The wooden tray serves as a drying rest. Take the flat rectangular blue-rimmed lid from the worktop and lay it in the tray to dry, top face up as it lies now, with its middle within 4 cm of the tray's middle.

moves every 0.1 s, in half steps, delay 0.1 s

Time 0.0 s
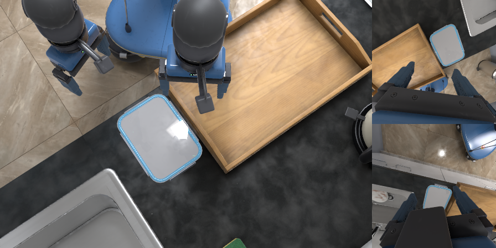C574 R444683333501600497552502586094e431640412 L498674317496600495400496506094e513643394

hold
R502502501498498499500 L500496500497500501500
R503506499498492496500 L499488497495498501500
R505512499495486492500 L499480495490498501500
R510516499493480489500 L497472489485498502500
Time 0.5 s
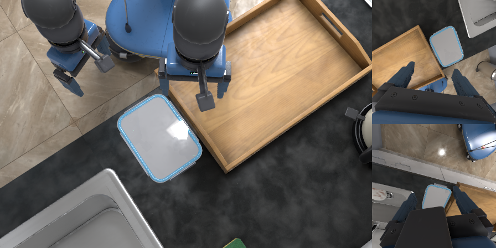C574 R444684332502600496549502587094e431641412 L498672317496600493400496505094e513644394

R512522500490474485500 L496462486478496506500
R514526499485468482500 L498450485474494508500
R517530499482462480500 L498440485470494508500
R522530499479458476500 L496432486467494508500
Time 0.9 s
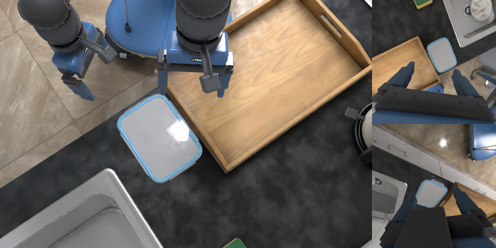C574 R447690332516598489528506596094e428646416 L497663314492596475400492503094e513646396

R522528499473456475500 L497426489464492509500
R519524500469458474500 L499422495464492509500
R518518501467460478500 L498424499466494510500
R516512500464462479500 L499430502469494509500
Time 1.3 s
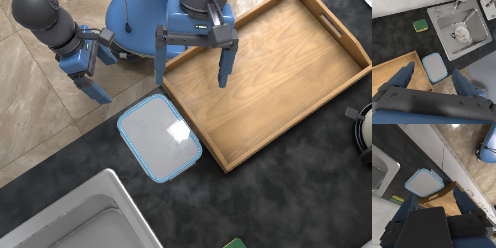C574 R451695332536591480502521598094e424654422 L496648312488587452401487500094e514649399

R515508502459464478500 L501440503474496508500
R511504502456468481500 L501450503478496506500
R506498501454474484500 L501464505484498504500
R501494503451478485500 L501476505488498505500
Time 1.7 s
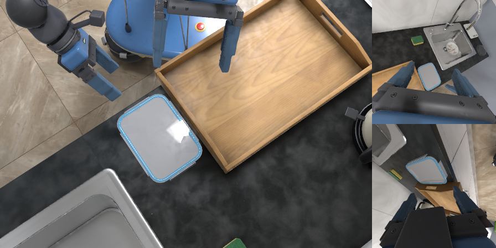C574 R455697332556576467482550584094e420661431 L497635312485575435402480500094e514652401

R495490504447482487500 L501484503
R488484505446486489500
R484482504449490493500
R481482505452494495500
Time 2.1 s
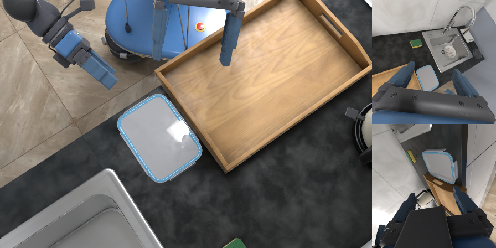C574 R453694333569550448478583551094e417668441 L497631313484571431402478500094e514652402

R483482506458498496500
R483486506467500497500
R486488504476500497500
R489492503482502499500
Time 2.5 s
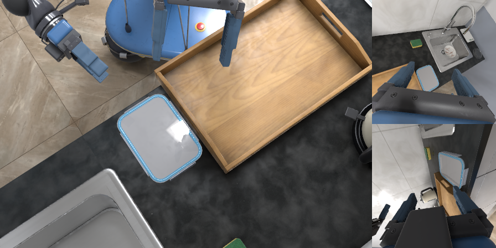C574 R449691334571532437479595525094e416672450 L497631313484571431402479500094e514652402

R495494501488502500500
R497498501
hold
hold
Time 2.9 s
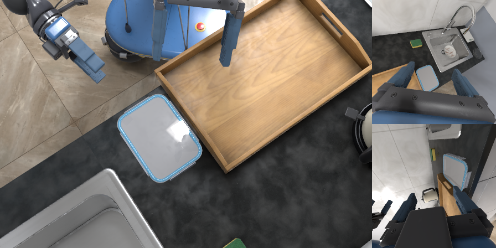C574 R448690334571527435480596518094e416673452 L497631313484571431402479500094e514652402

hold
R502506501 L500506500
R502518501e500518500 L500518500e501520503
R500534500e500536500 L502534501e502536501
R500546500e500544500 L500546500e501546503
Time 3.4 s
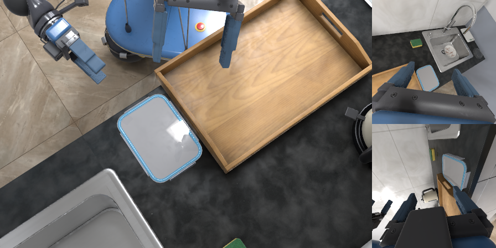C574 R448691334571527435480596518094e416674452 L497632313484571431402479500094e514654402

R500550500e500542500 L500550500e501548505
R500546500e500540500 L500544500e501544503
R499534502e500540500 L500534500e499538497
R499518502e500536500 L499520502e500528493
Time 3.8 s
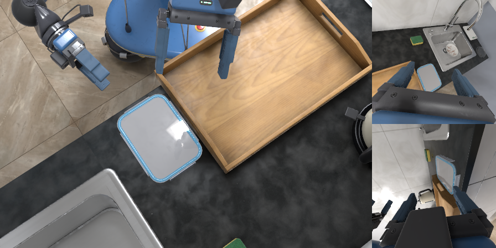C574 R448703334571527435480596519094e416683452 L497644313484571431402479500094e514664403

hold
hold
hold
hold
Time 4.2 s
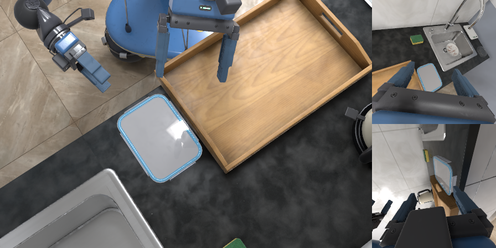C574 R448705334571527435480596518094e416688452 L496646313484571431402479500094e514667402

hold
R502508492500502500500
R503516483499504497500
R505522473498508496500
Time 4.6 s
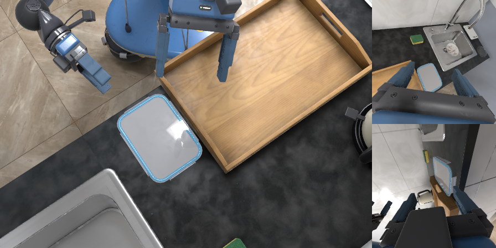C574 R448706333570527434480596519094e416688451 L497646313484571431402479500094e514668402

R506530462496512495500
R507532457496512495500
R508532458495510497500
R511522465497508498500
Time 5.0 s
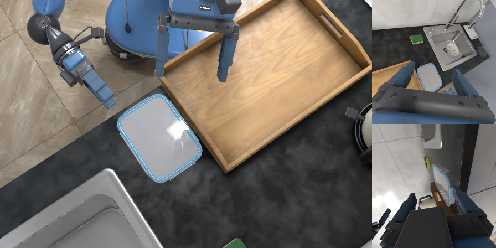C574 R449712324566523428485597517094e416685446 L497646313484571431402479500094e514668402

R516512472498506499500
R518506478
R517502480
R517500480
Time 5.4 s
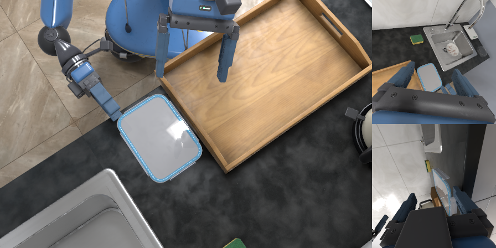C574 R453715318563521426487598516094e418682440 L497646313484571431402479500094e514667402

R516502481
R513502487
R507500492
R502498497
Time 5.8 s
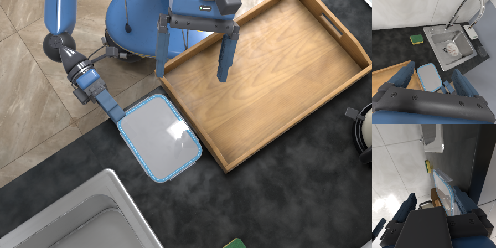C574 R456716315563521426486598516094e419679435 L497646313484571431402479500094e514668402

hold
hold
R500500500500500500460
R500500500500500500460
R500500500500500500460
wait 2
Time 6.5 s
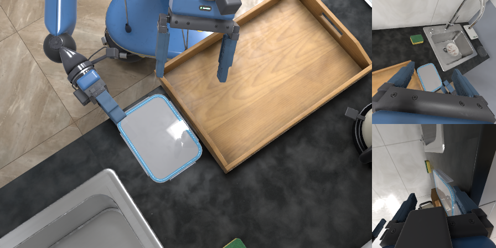C574 R456716314563521426486598516094e419678434 L497646313484571431402479500094e514668402

hold
R502498501500500500460
R502498501500500500460
R500500500500500500460
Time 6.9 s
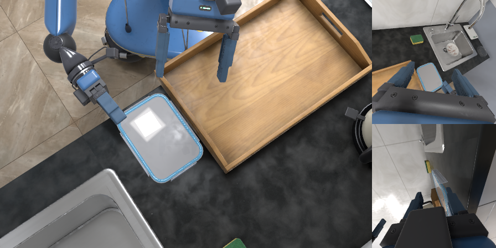C574 R456716314563521426486598516052e419678434 L496646313484571431402479500094e514668402

R500500500500500500462
hold
hold
hold
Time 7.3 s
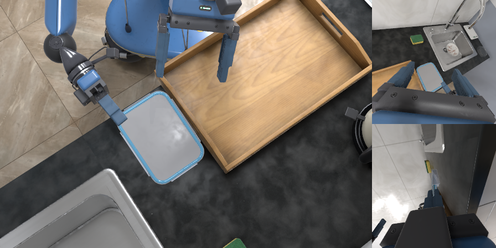C574 R456716314563521426486598516004e419678434 L497646313484571431402479500094e514668402

R499500502
R499494502
R499482502
R500464500
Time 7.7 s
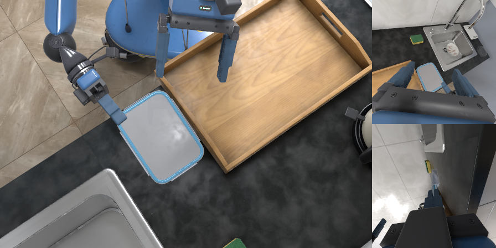C574 R456715314563521426486598516003e419679434 L497646313484571431402479500094e514668402

R500450500
R500438500
R502428501
R502430501
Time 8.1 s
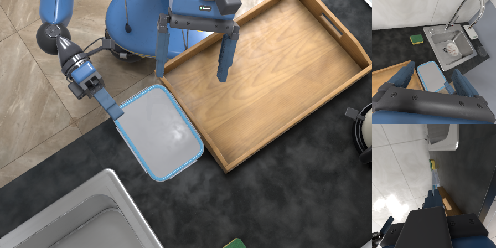C574 R456703314563522426486598517003e419680437 L497646313484571431402479500094e514668402

R502444501
R500466500
R500484500
hold
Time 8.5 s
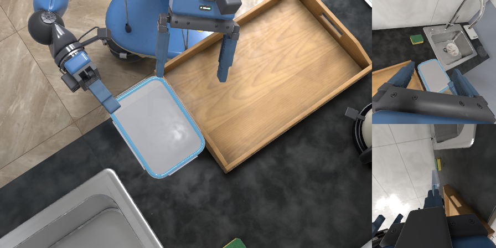C574 R456693314563522426486598516003e419681438 L497646313484571431402479500094e514668402

hold
hold
R515498506498496499500
R533498515500492500500
R559498526502488501500
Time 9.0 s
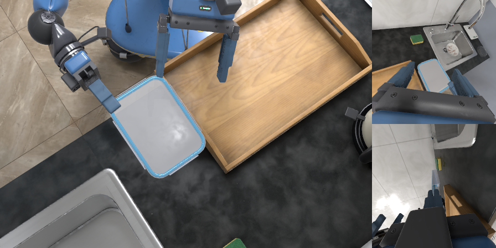C574 R457693315564521426486598516003e419681438 L496646313484571431402479500094e514668402

R577496534502482501500
R590496540501478503500 L502498501
R596496543501478503500
R597496544502478501500
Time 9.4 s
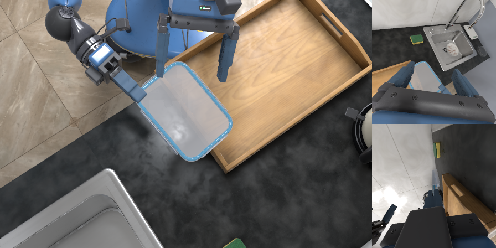C574 R473693321573523435482597515003e423682439 L497646313484571431402479500094e514667402

R596496543502476501500
R596496543501476503500
R596496543501478503500
R595496544503478502500
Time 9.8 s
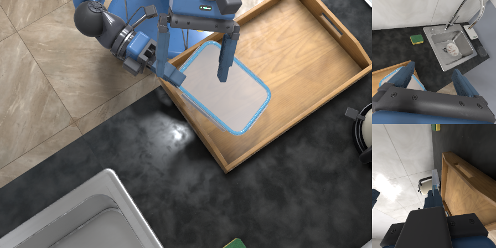C574 R492692330581525447479597513003e429681439 L497646313484571431402479500094e514667402

R593496543503478502500
R588502540502478501500
R576508536502480501500
R555524525499486502500
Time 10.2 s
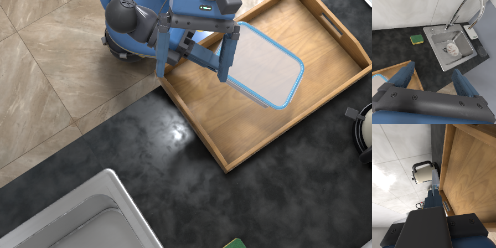C574 R513692339588528462475596511003e436678437 L497646313484571431402479500094e514667402

R533540515499492502500
R515550509
R502552504
R497546501
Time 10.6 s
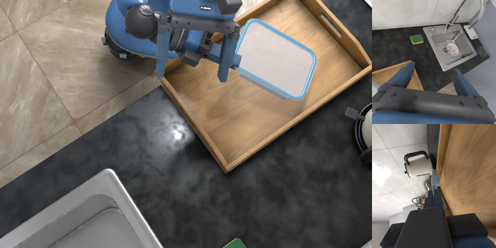C574 R524700344591529470472596508003e440676435 L497646313484571431402479500094e514667402

R498534499
R500520500
R500510500
R500504500
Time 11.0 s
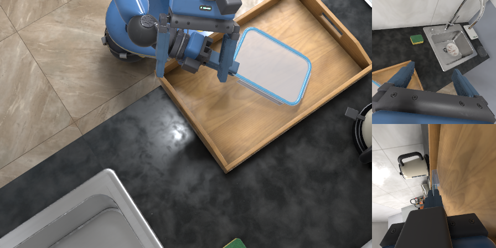C574 R524708344591529470473596509003e441675434 L497646313484571431402479500094e514667402

hold
hold
R499500502502500504540
R498504503506500510540
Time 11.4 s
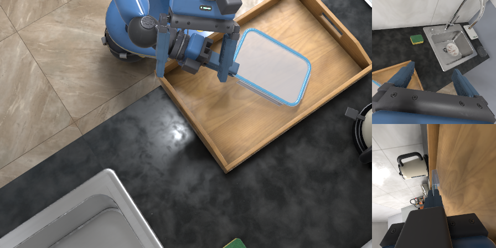C574 R524709344591529470472596509003e441675433 L497646313484571431402479500094e514667402

R498508503506500517540
R499514502507500523540
R503514499509500524540
R503518499508500526540
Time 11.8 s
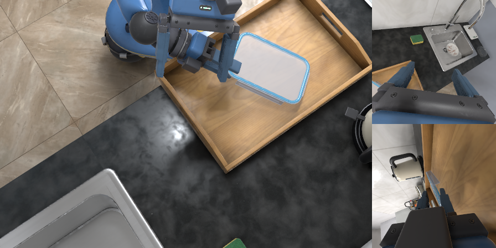C574 R524711344587541472461591513038e442675433 L497646313484571431402479500094e514667402

R504518498508500526540
R503516499508500526528
R503514499507500523500
R505508499506500517500
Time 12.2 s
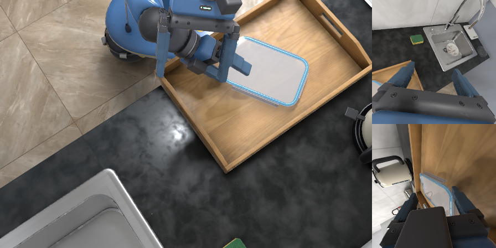C574 R524714344579556474447583518088e445671430 L497646313484571431402479500094e514667402

R499504502505500512500
R492500502502500508500
R488494505
R484488507
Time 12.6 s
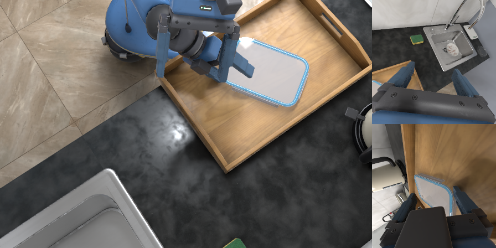C574 R524716344571567477437575521094e447669429 L497646313484571431402479500094e514667402

R476478509
R469466509
R457454514
R448442518
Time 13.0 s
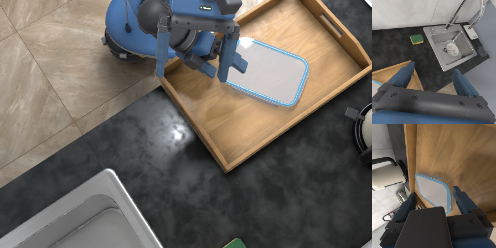C574 R519711345571567477436574521094e444673432 L497646313484571431402479500094e514667402

R442436519
R445436518
R454448515
R468462511
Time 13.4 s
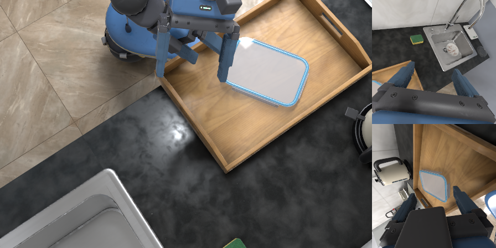C574 R508700349571567477436574521094e438677436 L497646313484571431402479500094e514667402

R484480507
R496494502
hold
hold
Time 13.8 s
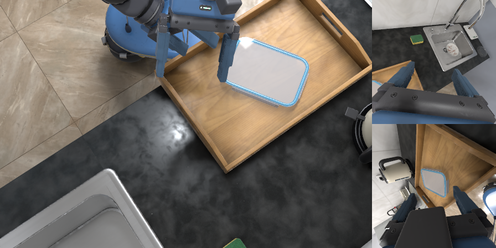C574 R502693351571567477437574521094e436678436 L497646313484571431402479500094e514667402

hold
hold
hold
hold
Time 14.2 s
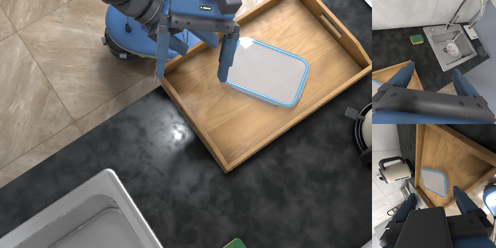C574 R502693351571567477437574521094e436678436 L497646313484571431402479500094e514667402

hold
hold
hold
hold
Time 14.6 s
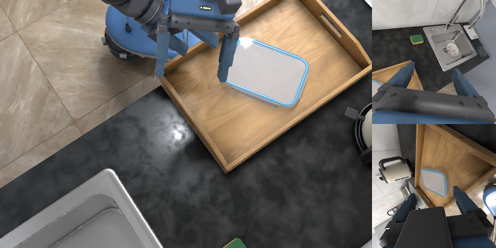C574 R502693351571567477437574521094e436678436 L497646313484571431402479500094e514667402

done
